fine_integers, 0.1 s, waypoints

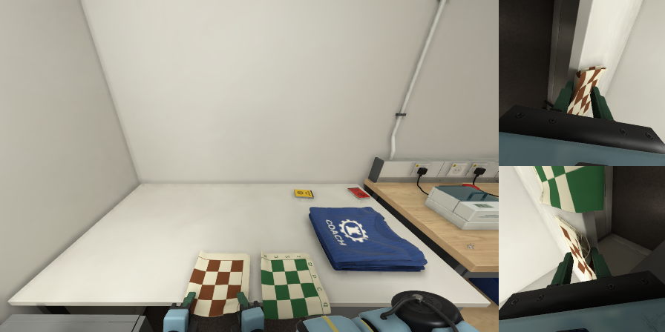R 410 25 878, 83 30 -47, -49 0 -87, 34. L 412 170 874, 87 3 -50, 50 -1 87, 34. Base. Head 0 25. Camera 147 0 1442, 91 0 -42, 0 -100 0
40979,2462,87793,-16350,13583,-6381,3419,41214,16971,87402,15860,15972,9427,3424,0,0,0,7,4374

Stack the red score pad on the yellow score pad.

38869,1627,88996,-16343,13559,-6402,3418,38963,16846,88739,15849,15964,9430,3424,90,20,-3,4,4401
